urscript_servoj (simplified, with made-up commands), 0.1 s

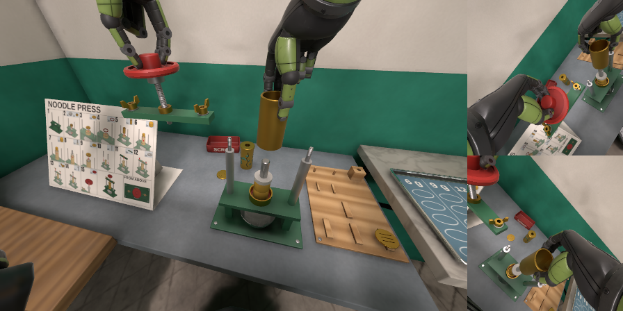R joints 130 21 -74 96 97 -99 67, 389 -9 1106, 1 0 -100, 98 21 1, 41, tips 15 11 124, 24 69 126, 5 66 126, -10 43 56, -22 42 51. L joints 126 46 -61 88 -76 108 -154, 392 215 1167, 1 -3 -100, -88 47 -2, 22, tips 16 -29 125, 24 -69 124, 6 -64 125, -10 -43 56, -22 -42 51. Torso joints 224. Base. Head 10 38. Camera 106 17 1206, 78 14 -62, 17 -98 0
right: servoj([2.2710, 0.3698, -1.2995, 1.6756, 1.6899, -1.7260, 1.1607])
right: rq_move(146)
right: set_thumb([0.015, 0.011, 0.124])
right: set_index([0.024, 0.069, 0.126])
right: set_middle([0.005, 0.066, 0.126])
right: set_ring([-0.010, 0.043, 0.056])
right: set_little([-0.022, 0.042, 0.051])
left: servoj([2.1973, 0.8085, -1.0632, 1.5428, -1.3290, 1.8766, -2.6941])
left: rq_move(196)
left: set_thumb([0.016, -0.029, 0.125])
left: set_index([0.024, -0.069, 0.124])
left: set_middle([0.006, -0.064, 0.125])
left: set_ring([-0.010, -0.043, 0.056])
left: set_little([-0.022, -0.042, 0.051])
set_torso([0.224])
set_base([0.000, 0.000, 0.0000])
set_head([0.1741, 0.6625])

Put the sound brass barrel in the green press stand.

right: servoj([2.2372, 0.3877, -1.3059, 1.7566, 1.6770, -1.7045, 1.2170])
right: rq_move(185)
right: set_thumb([0.016, 0.037, 0.120])
right: set_index([0.022, 0.056, 0.123])
right: set_middle([0.005, 0.054, 0.121])
right: set_ring([-0.010, 0.042, 0.056])
right: set_little([-0.021, 0.042, 0.051])
left: servoj([2.1997, 0.8060, -1.0629, 1.5387, -1.3292, 1.8780, -2.6945])
left: rq_move(236)
left: set_thumb([0.018, -0.051, 0.118])
left: set_index([0.022, -0.060, 0.122])
left: set_middle([0.006, -0.052, 0.119])
left: set_ring([-0.011, -0.043, 0.056])
set_base([0.000, 0.000, -0.0001])
set_head([0.1716, 0.6629])
